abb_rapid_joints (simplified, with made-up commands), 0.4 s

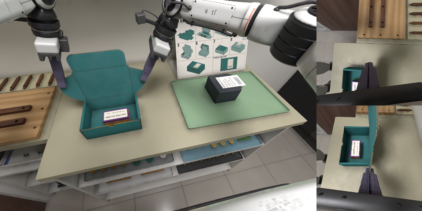R joints 95 22 -95 62 -65 73 -46, 591 -51 994, 1 42 -91, 99 -11 -4, 2. L joints 99 20 -95 53 89 -104 -47, 586 241 1017, -8 24 -97, 98 20 -4, 2. Torso joints 382. Base. Head -12 50. Camera 145 -16 1347, 63 -13 -77, -21 -98 0
T_ROB_R: MoveAbsJ [94.9,21.6,-95.0,61.6,-65.3,73.2,-46.1], v10, fine, tool0;
T_ROB_R: g_MoveTo 1.9;
T_ROB_L: MoveAbsJ [98.5,19.6,-95.2,52.7,88.7,-104.5,-47.2], v10, fine, tool0;
T_ROB_L: g_MoveTo 1.6;
Set_torso [382.2];
Set_base [0.0,0.0,0.0];
Set_head [-11.9,50.0];

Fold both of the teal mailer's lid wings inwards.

T_ROB_R: MoveAbsJ [103.2,26.8,-104.3,86.1,-78.4,59.2,6.4], v300, fine, tool0;
T_ROB_R: g_MoveTo 0.0;
T_ROB_L: MoveAbsJ [98.2,18.0,-94.9,48.7,93.9,-108.5,-20.4], v80, fine, tool0;
T_ROB_L: g_MoveTo 0.0;
Set_torso [380.8];
Set_head [-11.8,50.0];
